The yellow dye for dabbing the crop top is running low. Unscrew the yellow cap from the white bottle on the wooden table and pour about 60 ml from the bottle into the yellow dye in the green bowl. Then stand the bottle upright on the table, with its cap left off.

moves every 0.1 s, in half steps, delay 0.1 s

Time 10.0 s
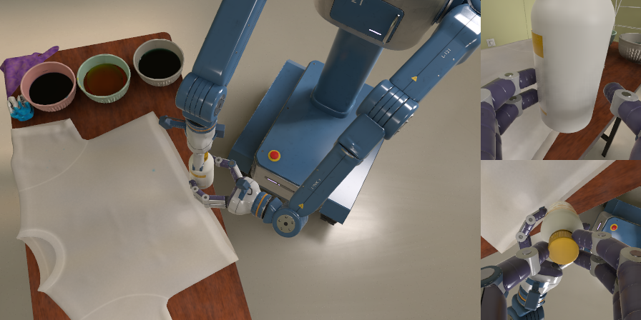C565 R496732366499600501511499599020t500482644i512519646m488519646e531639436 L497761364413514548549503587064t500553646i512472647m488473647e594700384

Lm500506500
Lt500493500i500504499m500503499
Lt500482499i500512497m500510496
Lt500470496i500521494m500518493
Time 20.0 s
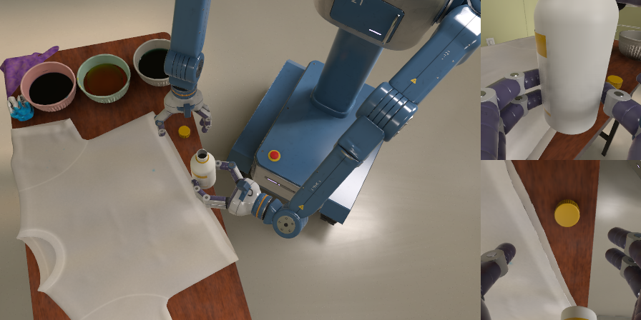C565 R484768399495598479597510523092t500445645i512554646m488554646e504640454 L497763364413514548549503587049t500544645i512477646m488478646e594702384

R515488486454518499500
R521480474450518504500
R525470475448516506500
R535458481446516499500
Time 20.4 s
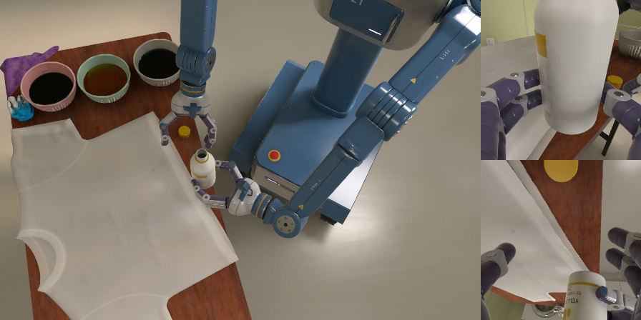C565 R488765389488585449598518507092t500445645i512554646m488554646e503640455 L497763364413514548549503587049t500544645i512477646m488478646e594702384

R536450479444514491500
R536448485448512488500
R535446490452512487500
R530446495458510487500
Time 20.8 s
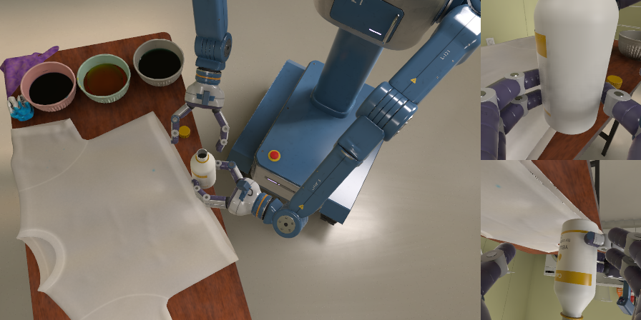C565 R495753384486561422599510490092t500445645i512554646m488554646e502639457 L497763364413514548549503587049t500544645i512477646m488478646e594702384

R527450500465506490500
R519460504471504491500
R512472505480504493500
R505484505
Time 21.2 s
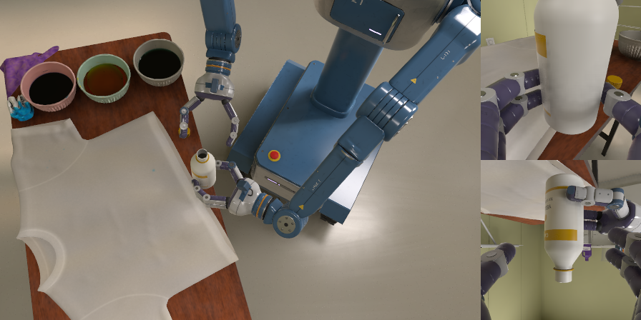C565 R499744384486545412599501484092t500445645i512554646m488554646e501639459 L497763364413514548549503587049t500544645i512477646m488478646e594702384

hold
hold
hold
R497506480500500498500t500505500i500496500m500496500
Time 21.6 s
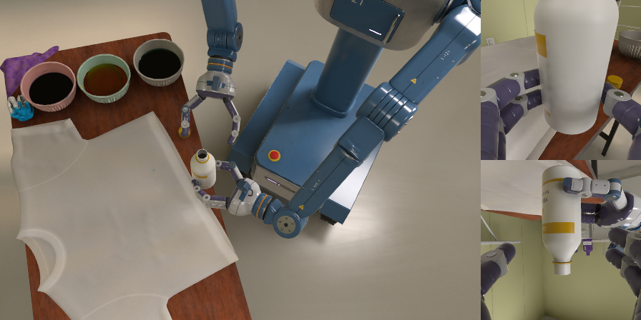C565 R500744384486544411599500484092t500445645i512554646m488554646e501639459 L497763364413514548549503587049t500544645i512477646m488478646e594702384

R496514458501500498500t500507500i500494500m500495500
R498518449503498497500t500506500m500495500
R497516451503498497500i500494500m500495500
R496512466503500497500i500494500m500495500
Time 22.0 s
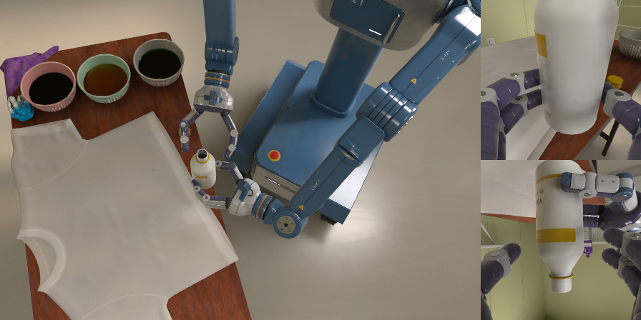C565 R498748373488546412599498485080t500451645i512548646m488549646e510641447 L497763364413514548549503587049t500544645i512477646m488478646e594702384

R499506478m500495500
R500504484501500498500t500502500i500494500m500495500
R501504487t500503500i500495500m500495500
Rt500504500i500495500m500495500
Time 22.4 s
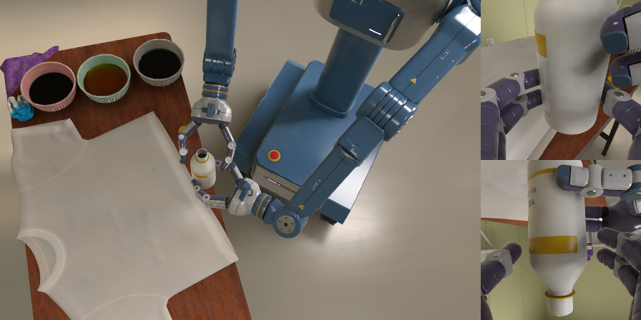C565 R498749368488547413599497485073t500453645i512542646m488543646e513642443 L497763364413514548549503587049t500544645i512477646m488478646e594702384

R500500502t500504500i500495500m500495500
Rt500504500i500495500m500495500
Rt500505500i500495500m500495500
Rt500505500i500495500m500495500
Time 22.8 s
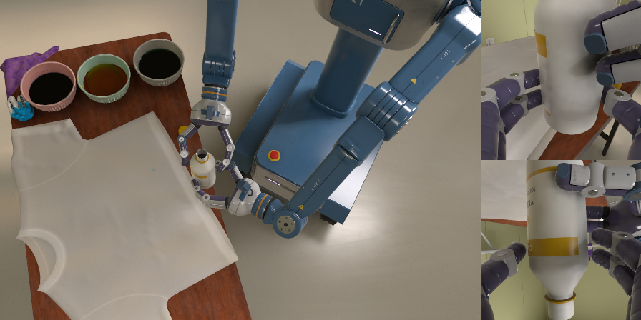C565 R498749368488547413599497485063t500457645i512537646m488538646e514643443 L497763364413514548549503587049t500544645i512477646m488478646e594702384

Rt500505500i500495500m500495500
Rt500505500i500495500m500495500
Rt500505500i500495500m500495500
Rt500500501i500500501m500495500
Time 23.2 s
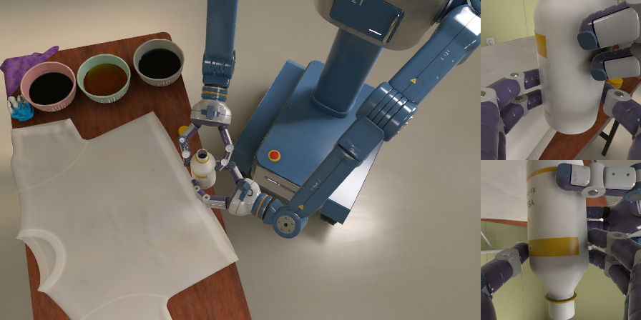C565 R498750368488547413599497485054t500462645i512533647m488533646e514643443 L497763364413514548549503587049t500544645i512477646m488478646e594702384

Rt500501500m500499500
Rt500513498i500491498m500492498
Rt500527493i500481495m500483496
Rt500534489i500474492m500475493
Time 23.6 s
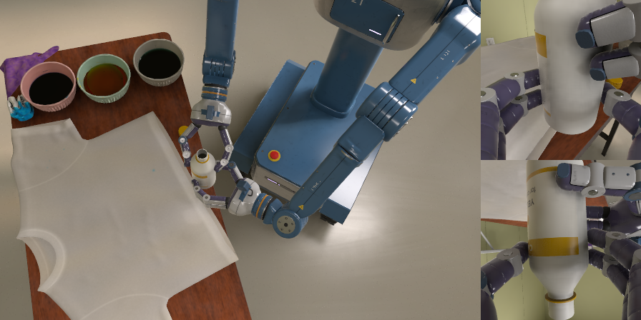C565 R498750368488547413599497485051t500463645i512532647m488531646e513643443 L497763364413514548549503587049t500544645i512477646m488478646e594702384

hold
Rt500533488i500473492m500474492
Rt500533489
Lt500474496i500522492m500519494
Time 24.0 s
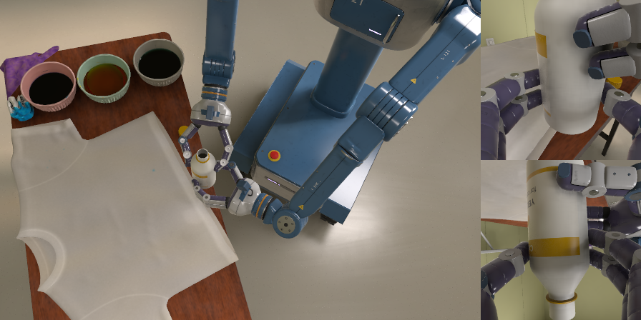C565 R498750368488547413599497485049t500465645i512531646m488531646e513643443 L497763364413514548549503587049t500544645i512477646m488478646e594702384

Lt500491499i500508498m500507498
R501496504 L509492512500498500500t500501500i500499500m500499500
Lt500503500i500497500m500497500
Lt500504500i500495500m500495500
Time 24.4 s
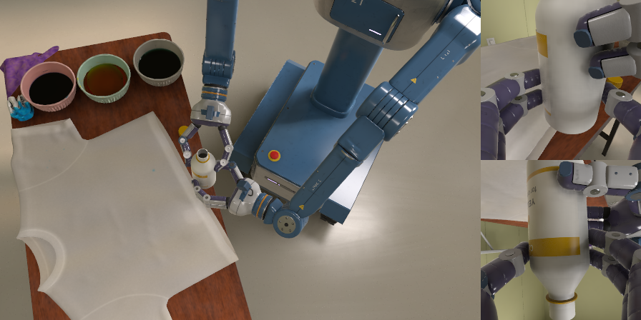C565 R498750368488548413599497485049t500465645i512531646m488531646e513643443 L497763364413515547548503588054t500546645i512475646m488476647e594701384

Lt500516500i500473499m500471499
Lt500527500i500463500m500462500
Lt500520501
Lt500508499
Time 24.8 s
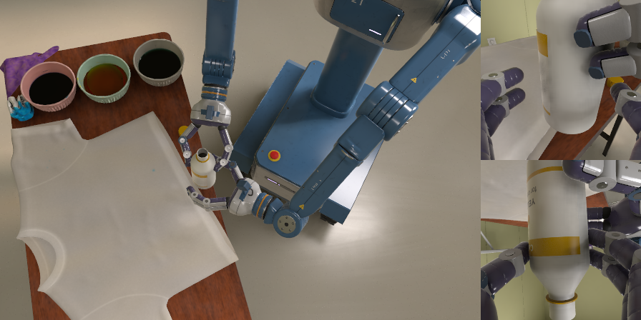C565 R498749368488547413599497485049t500465645i512531646m488531646e513643443 L497763364413515547548503588109t500569646i512443647m488443647e594701384

R499498506500502500500 L515490511t500496499
R494498510498506500500 L524488507500502500500t500495500
R484496518496512499500 L536484497t500496500
R474496529491518498500 L547480491
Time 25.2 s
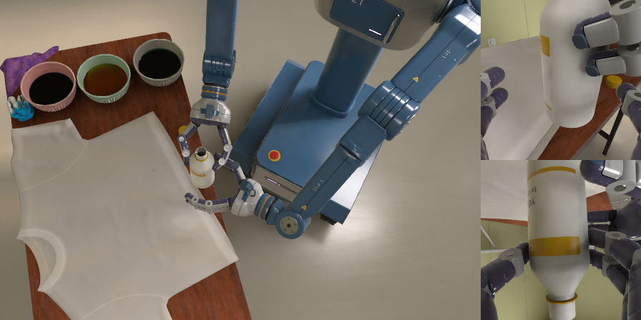C565 R496749370485546413598496481049t500465645i512531646m488531646e512643443 L500761362413515547548504587111t500565646i512437646m488437647e595699382

R462494540489524498500 L558474484t500499500
R454496546487530497500 L569472477
R450494549485534495500 L574472474
R450494549485536495500 L572472474
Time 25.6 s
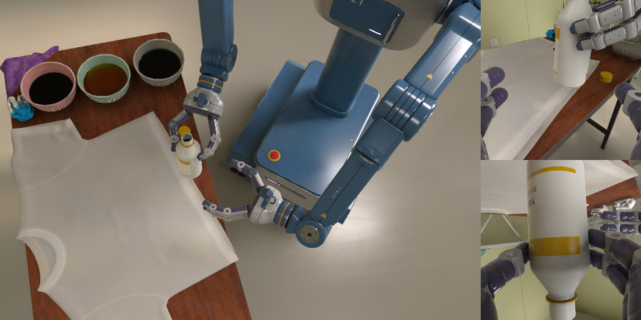C565 R486749378468539414592491462049t500465645i512531646m488531646e504646448 L513756355413515547548504588110t500564646i512437646m488437647e600689377

R448494549485536495500 L559476480
R448494549486534495500 L540480486500500500500
R446492550486534493500 L521488495
R448492549486534493500
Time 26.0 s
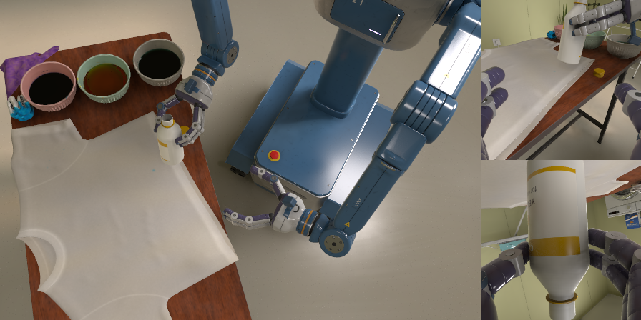C565 R475747388448532421579482441049t500465645i512531646m488531646e497649452 L521753351413515547548504588110t500564646i512437646m488437647e605684374

R448492549487534491500 L504496507
R446492548487534489500
R448492548485532487500
R446494548483532488500
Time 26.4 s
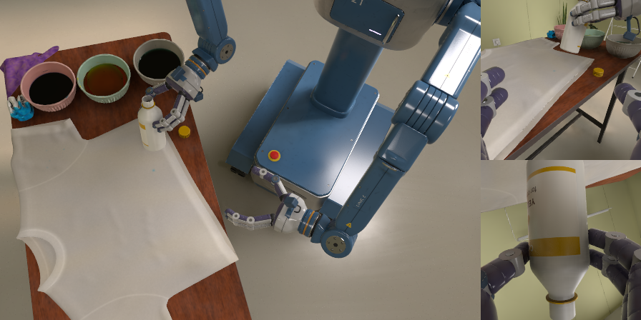C565 R463746398433530432561469427049t500465645i512531646m488531646e491651460 L522753351413515547548503588110t500564646i512437646m488437647e605684374

R447496546482528486500
R447498546480526484500
R447502546478524485500
R449504545476522485500
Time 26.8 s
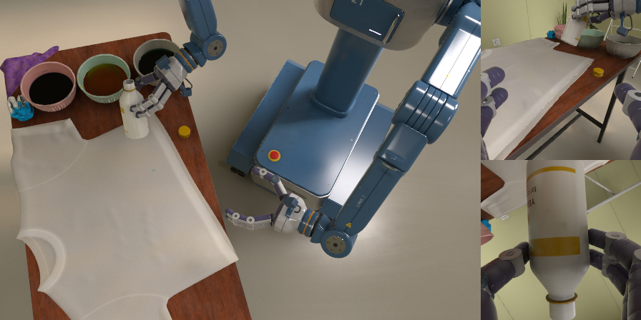C565 R452747407424528442541452423049t500465645i512531646m488531646e483655472 L522753351413515547548503588110t500564646i512437646m488437647e605684374

R451506545475520483500
R453506544473518484500
R453506544472514484500
R455508542468512485500
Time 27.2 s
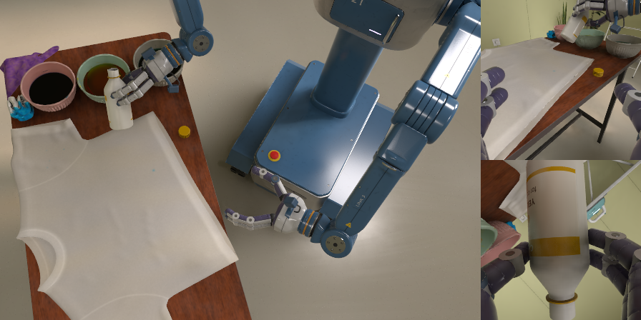C565 R441749415420527446524433430049t500465645i512531646m488531646e476663488 L522753351413515547548503588110t500564646i512437646m488437647e605684374

R460510538468510485500
R464510538470506487500
R471506534475504490500
R482502527484502494500
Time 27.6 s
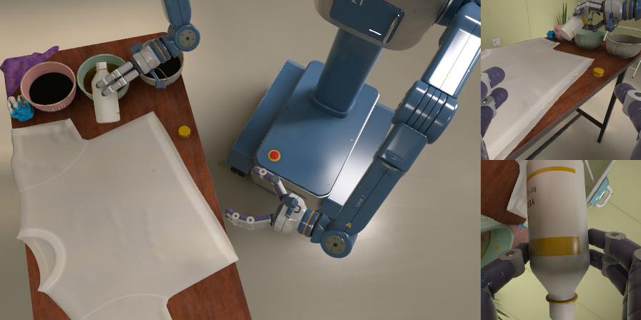C565 R434752420419522445514417446049t500465645i512531646m488531646e473672502 L521753351413515547548503588110t500564646i512437646m488437647e605684374

R492498518493502498500
R499496513498500499500
hold
hold
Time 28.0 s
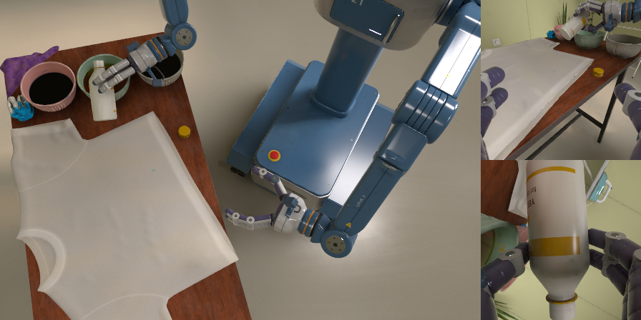C565 R433753421419522445512415449049t500465645i512531646m488531646e473674503 L522753351413515547548503588110t500564646i512437646m488437647e605684374

R499492513
hold
hold
L504494507
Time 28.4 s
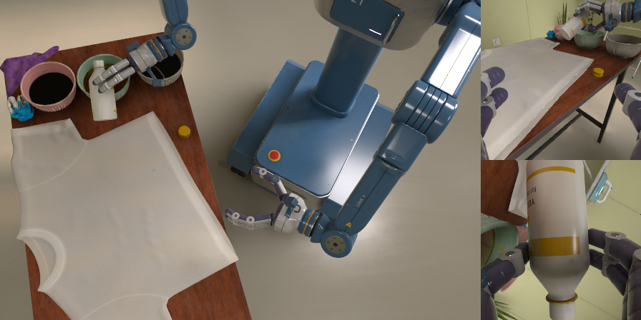C565 R433752421419522445512415449049t500465645i512531646m488531646e473674504 L522753351413515547548503588110t500564646i512437646m488437647e605684374

hold
hold
hold
R498488509491500498500
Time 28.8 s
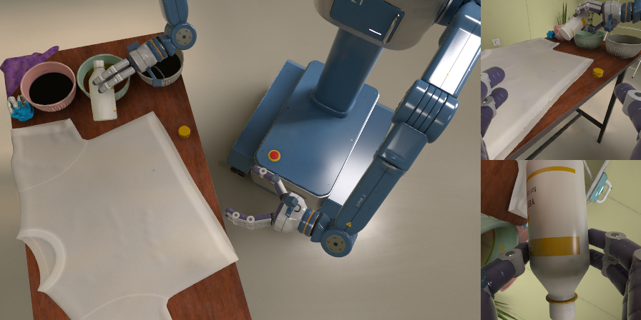C565 R433752421419522445512415449049t500465645i512531646m488531646e473674504 L522752351413515547548503588110t500564646i512437646m488437647e605684374

R500484508481500496500
R500480508474500496500
R498476511470500495500
R497474511468498493500
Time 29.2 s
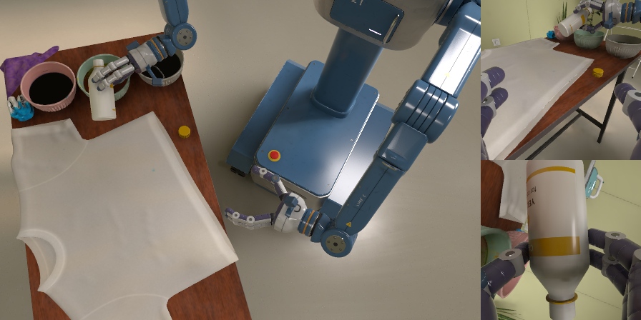C565 R433749420420514442509407465049t500465645i512531646m488531646e473675504 L522752351413515547548503588110t500564646i512437646m488437647e605684374

R497474513468498493500
R497476513468500493500
R499476513470500495500
R499480513476498495500
